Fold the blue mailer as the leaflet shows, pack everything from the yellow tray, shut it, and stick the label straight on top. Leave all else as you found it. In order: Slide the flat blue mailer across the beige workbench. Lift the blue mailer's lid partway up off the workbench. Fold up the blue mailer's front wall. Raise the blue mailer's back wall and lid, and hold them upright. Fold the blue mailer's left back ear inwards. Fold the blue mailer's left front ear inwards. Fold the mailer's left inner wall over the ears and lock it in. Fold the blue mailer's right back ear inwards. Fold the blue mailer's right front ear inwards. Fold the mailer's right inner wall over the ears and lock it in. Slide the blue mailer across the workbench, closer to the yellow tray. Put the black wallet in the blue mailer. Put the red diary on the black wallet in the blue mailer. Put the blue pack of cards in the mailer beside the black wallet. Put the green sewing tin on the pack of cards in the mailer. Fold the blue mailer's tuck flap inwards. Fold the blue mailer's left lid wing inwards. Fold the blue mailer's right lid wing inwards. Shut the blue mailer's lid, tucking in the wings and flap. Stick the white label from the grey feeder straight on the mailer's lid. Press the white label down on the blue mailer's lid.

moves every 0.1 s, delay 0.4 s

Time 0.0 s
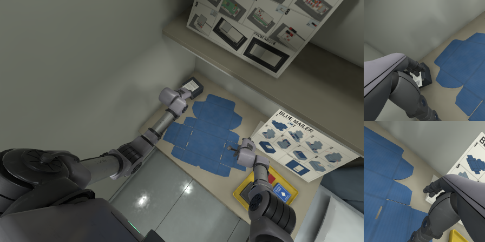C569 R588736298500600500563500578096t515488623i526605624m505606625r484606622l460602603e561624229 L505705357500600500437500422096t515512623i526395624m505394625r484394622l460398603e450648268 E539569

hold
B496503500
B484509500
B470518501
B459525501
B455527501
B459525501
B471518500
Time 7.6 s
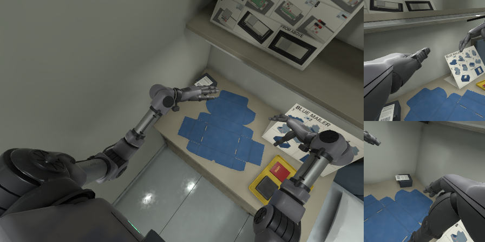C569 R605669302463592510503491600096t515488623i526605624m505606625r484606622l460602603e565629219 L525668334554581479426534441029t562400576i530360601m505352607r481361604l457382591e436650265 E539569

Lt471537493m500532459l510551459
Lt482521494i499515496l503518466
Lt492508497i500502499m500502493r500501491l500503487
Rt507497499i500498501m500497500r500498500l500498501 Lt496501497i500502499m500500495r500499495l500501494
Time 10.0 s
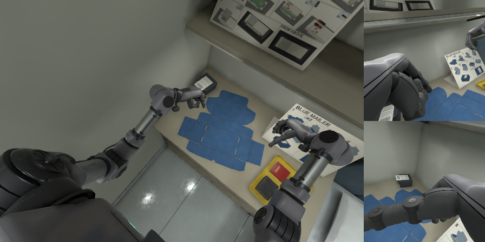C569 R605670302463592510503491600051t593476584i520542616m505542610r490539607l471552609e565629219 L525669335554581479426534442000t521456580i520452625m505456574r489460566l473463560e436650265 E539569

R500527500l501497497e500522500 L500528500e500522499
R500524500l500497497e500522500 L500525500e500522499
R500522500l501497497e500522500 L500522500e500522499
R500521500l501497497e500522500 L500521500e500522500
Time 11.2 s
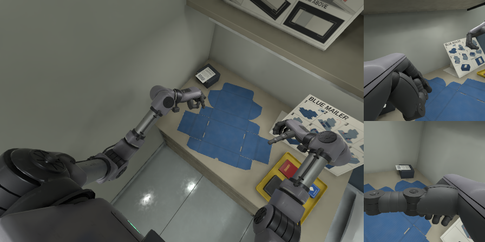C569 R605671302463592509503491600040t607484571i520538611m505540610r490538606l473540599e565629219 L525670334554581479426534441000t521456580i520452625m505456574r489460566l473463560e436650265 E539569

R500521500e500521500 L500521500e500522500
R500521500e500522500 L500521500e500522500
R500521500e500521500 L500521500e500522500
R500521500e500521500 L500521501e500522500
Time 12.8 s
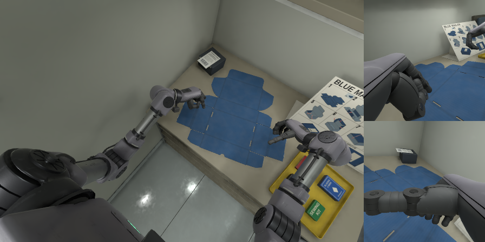C569 R605671302463592509503491600040t607484571i520538611m505540610r490538606l473539598e565629219 L525670334554581479426534442000t521456580i520452625m505456574r489460566l473463560e436650265 E539569

R500507500e500509500 L500507500e500510500
Rt500498499
hold
hold
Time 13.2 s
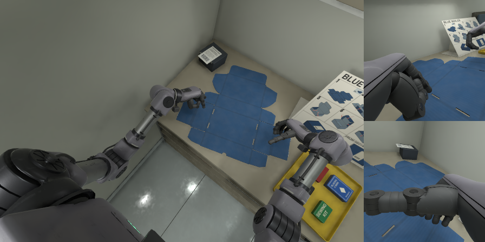C569 R605670302463592510503491600040t607484571i520538611m505540610r490538606l473539598e565630219 L525669334554581479426534441000t521456580i520452625m505456574r489460566l473463560e436651265 E539569

hold
E495500
E475500
E443500
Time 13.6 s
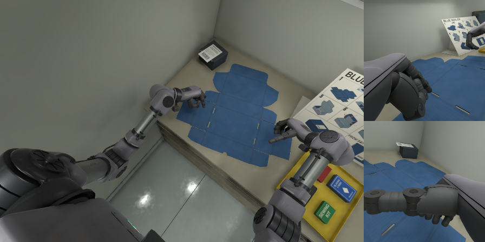C569 R605669303463592510503491600037t607486572i520538611m505540610r490538606l473539598e565629219 L525668334554581479426534441000t521456580i520452625m505456574r489460566l473463560e436650265 E539569

E407500
E380500
E367500
E373500
E396500
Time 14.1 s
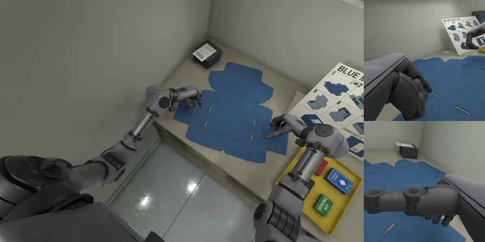C569 R602669307462592508499491600036t607488573i520538611m505540610r490538606l473539598e566629222 L521668335555581481429534438000t521456580i520452625m505456574r489460566l473463560e435650262 E536569

E431500
hold
hold
hold
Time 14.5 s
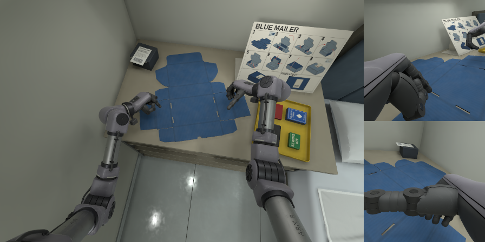C569 R550669349464592487447491585037t607487572i520538611m505540610r490538606l473539598e563629258 L466668332557581513471534410000t521456580i520452625m505456574r489460566l473463560e430650224 E505569

hold
hold
hold
R500517502 L500516500
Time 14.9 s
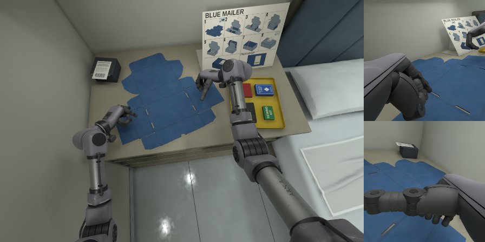C569 R522669357468592479429491570038t607486572i520538611m505540610r490538606l473539598e556629272 L444668321552581526493534406000t521456580i520452625m505456574r489460566l473463560e435650208 E492569

R500533504 L500532499
R500538504 L500538499
R500531504 L500532499501500501500
R500524503 L500524500
R500517501 L500517500
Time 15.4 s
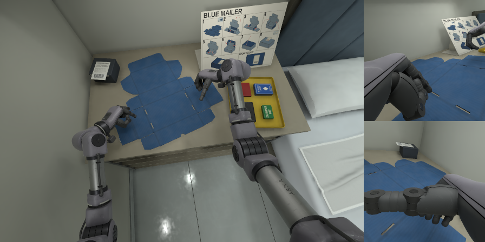C569 R521671358468592479429491570038t607486572i520538611m505540610r490538606l473539598e556629272 L444670321552581526493534406000t521456580i520452625m505456574r489460566l473463560e435650208 E491569

R500510500 L500509500
Rr500501501 L500504500i500501500
R502504498r500505505l500501500
Rr499508508l500502501
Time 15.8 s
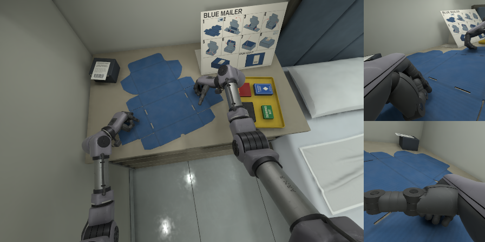C569 R521685359468592479429491570038t607486572i520538611m505540610r490538606l473539598e555625276 L444684320552581526493535406000t521456580i520452625m505456574r489460566l473463560e436650207 E491569

Rm500501501r499510508l499503501
R502504497r499512509l500501500 L500504498
R503504491499501500500r499512509 L499504495499501500500
R503504482499502500500r499512509l500499500 L499503490499502500500
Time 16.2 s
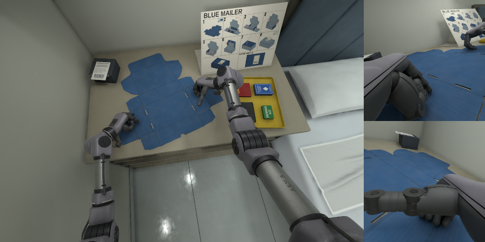C569 R521687360468593480429491570038t607486572i520538611m505540609r490536603l473539597e555624277 L444685321552581527493535407000t521456580i520453624m505456574r489460566l473463560e436650207 E491569

R504505470498503501500m500500499l500499500 L498503483499504500500
R503507459498504501500r500503504 L498503476499505501500
R505507451498505501500r500496501 L498503472499506501500
R506507448498506501500r501493500 L500503471499507500500
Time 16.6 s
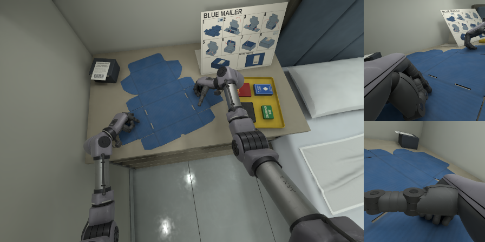C569 R521686359469593480429491570039t607486571i520538611m505540610r490539606l473541598e555626275 L444685320552581527493535407000t521456580i520452625m505456574r489460566l473463560e436650207 E491569

R509507447498507501500r501493499 L501503470499507500500i500503499
R509506448498507501500r501492498 L501503471499507500500i500504499
R511506448498506501500r500495498 L503503472499507500500
R511505449498506501500r500500499 L504503472499507500500i499507498
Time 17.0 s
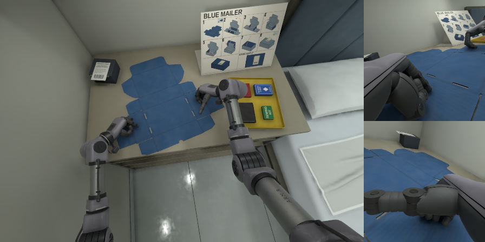C569 R523686347468593483433490574039t607485571i520538611m505540609r489543608l473540598e557639258 L443685313553582523487535407000t521456580i521451625m505456574r489460566l473463560e432650201 E491569

R512504451498507501500r499507502 L505503472499507500500
R513503451498507501500r499507501 L506503473499507500500
R512503453498506501500r499508502 L507503474499506500500i499507498
R512503456498505500500r499509505 L508504475499506500500
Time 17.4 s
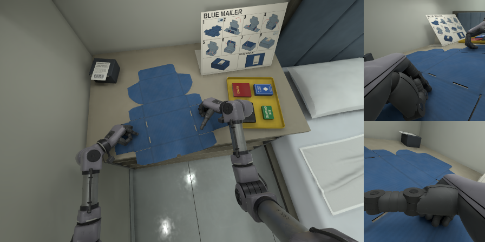C569 R526686328466593486441490580039t607485571i520538611m505540609r490532604l473540598e561649236 L444685303555581518478535409000t521456580i521451625m505456574r489460566l473463560e427649193 E491569

R510503463499505500500r499509507 L507503479499505500500
R507503470499504501500r500503505 L505503483499504500500
R504504481r500496501 L503503489499503500500
R502505489r501493500 L502503493
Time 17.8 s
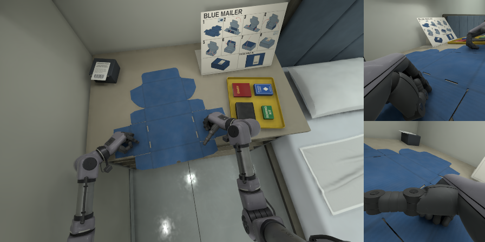C569 R531686310464593488448491585039t607485571i520538611m505540609r490538603l473539598e565652216 L446685293557581513471535411000t521456580i521451625m505456574r489460566l473463560e423647186 E491569

Rr501493499
Rr501493499 Li500502499
R501503496r501494499 L500502497i500502499
R499496503r500497502 L500496501
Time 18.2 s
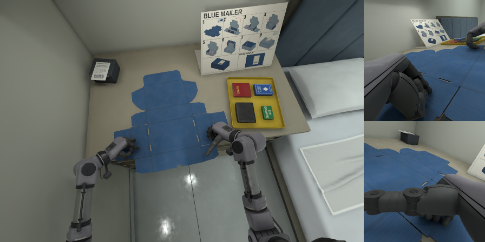C569 R534686300464593491452490587039t607485571i520538611m505540609r489543606l473540598e568651203 L448685287558581510466535413000t521456580i520454624m505456574r489460566l473463560e422646182 E491569

R497490512499500500500r500503504 L498490508500499501500
R494489528500498500500r499507504 L496489521500498500500
R492494539500497500500r500506501 L494494530500497500500i500496502
R492500538r500503499 L495501528500497500500
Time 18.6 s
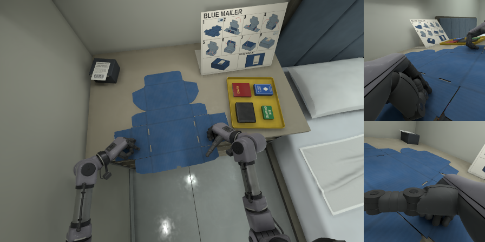C569 R534686299464593490452491587039t607485571i520538611m505540609r490534604l473539598e568651203 L448685287558581510465535413000t521456580i520454624m505456574r489460566l473463560e422646182 E491569

R494505528500499500500 L497507517
R497511512500499500500 L499511505i500498501
R499513503 L500512501
R500509500 Li500499500
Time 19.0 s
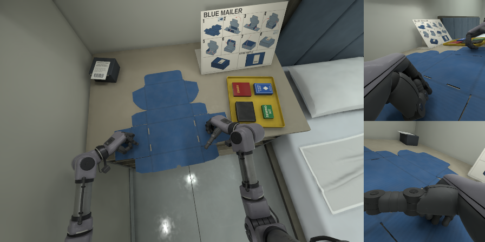C569 R532683309464593488450492586039t607485571i520538611m505540609r490538608l473539598e566652215 L446682294557581511467534412000t521457580i520456623m505456574r489460566l473463560e423647189 E491569

Rr500501502 L499505499
Rr500503505
Rr500505506 Li500500501
R502505496r500506507l500501501 L500505498i500501500
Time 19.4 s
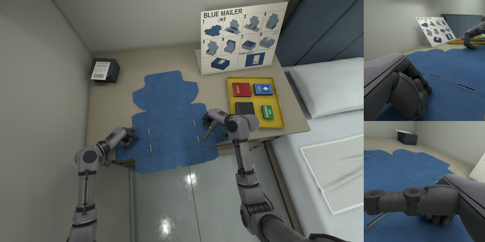C569 R530686317464592488449491585039t607485571i520538611m505540609r490537605l473539598e564652222 L446685299557581512469535412000t521456580i520454624m505456574r489460566l473463560e424648193 E491569

R504505489499501501500r499508508 L501505493
R506505480r499509508 L503505488499501501500i500499500
R507506473498502501500r499509508 L504505482499502501500
R506507470498502501500r500505505l500499499 L505504479499502500500
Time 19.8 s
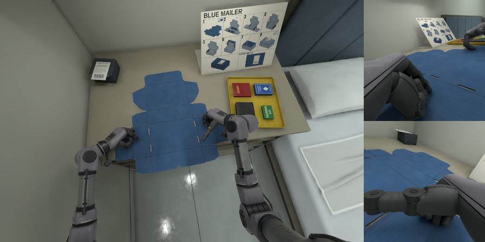C569 R530686317464593488449491585039t607485571i520538611m505540609r490536604l473539598e563652222 L446685299557581512469535412000t521456580i520453624m505456574r489460566l473463560e424648193 E491569

R505507470498502501500r500500503 L505504479499502500500
R504507472498502501500r500495501 L505503481499502500500
R503507480r501493499 L503503486
Rr501492498 L502503492
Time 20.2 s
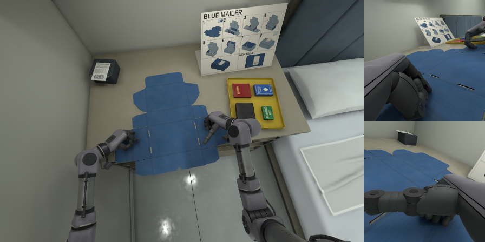C569 R532686312464593490450490586039t607485571i520538611m505540609r489542608l473540598e565652216 L446685296557581511467535412000t521456580i520453624m505456574r489460566l473463560e424648190 E491569

Rr500494498 Li500499501
Rr500499499
Rr499506502 L500504497i500498501
R500504499r499508502 L499504500i500499500
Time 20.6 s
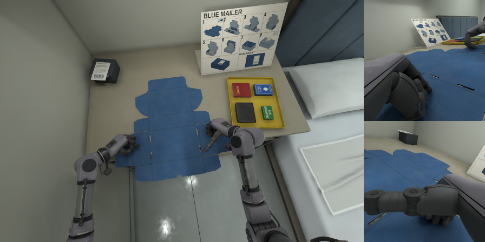C569 R533686304464593490452491587039t607485571i520538611m505540609r490537607l473539597e566652208 L448685290557581510466535413000t521456580i520453624m505456574r489460566l473463560e423647185 E491569

R499503504m500500501r499508503l500501501 L498504503i500501500
R497503508m500499502r499509505 L497504505500499501500
R496503509500499501500m500500503r499511509l499503503 L496504506i500498501
R497503505m500502504r499510509l499504504 L497504504i500499500
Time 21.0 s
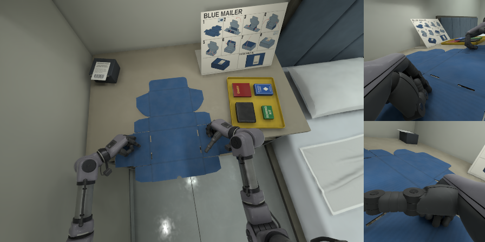C569 R533686304464593489452491587039t607485571i520538611m505540609r490533603l473539597e567652208 L448685290557581510466535413000t521456580i520452625m505456574r489460566l473463560e423647185 E491569

Rm500504504r499508507l499504503
Rm500505503r500506506
Rm500506502r500504505 Li500499500
R499502500m500506501r500501504l500502500 L499502498
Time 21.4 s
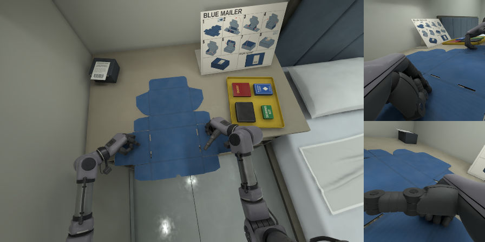C569 R532686307464593489452491587038t607485571i520538611m505538609r490538603l473539597e565652211 L447685292557581510466535413000t521456580i520452625m505456574r489460566l473463560e423647187 E491569

R498491504m500504500r500499503l500501499 L499494495
R497479510499500501500m500499498r500498502l500499498 L501485491
R493478527500502501500m500496498r500498500 L509482485i500499500
R489486543501504500500m500496499r500499499l500498500 L517487479i500499500
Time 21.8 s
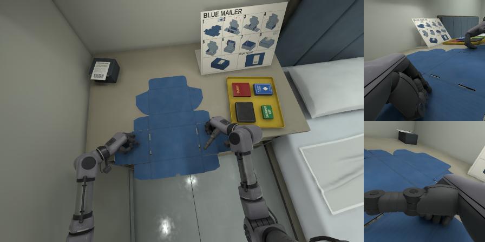C569 R532686307464593490452491587040t607485571i520538611m505541611r490540605l473540599e565652212 L447685292557581510466535413000t521456580i520453624m505456574r489460566l473463560e423647188 E491569

R487494552501505500500m500497500r500501499 L523494474500501499500
R487497553501506501500 L525498471i500499500
R487499554501507501500 L526501470500501500500
R487500554502507500500 L527501470500501500500i500499500
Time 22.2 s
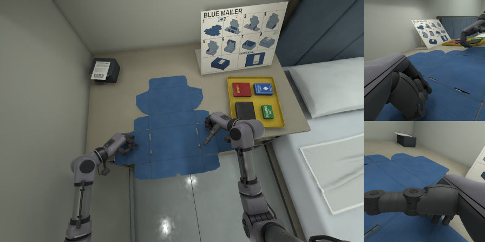C569 R531680312463592489453491588041t607485571i520538611m505543610r490538608l473541597e564652218 L448681289557582510466534412000t521456580i520454624m505456574r489460566l473463560e422646184 E491569

R486500554502506500500 L526501470500502500500
R485500555502506500500 L526501470i500499500
R486500555502507500500 L524504473
R487500555502507500500 L520506478499501499500
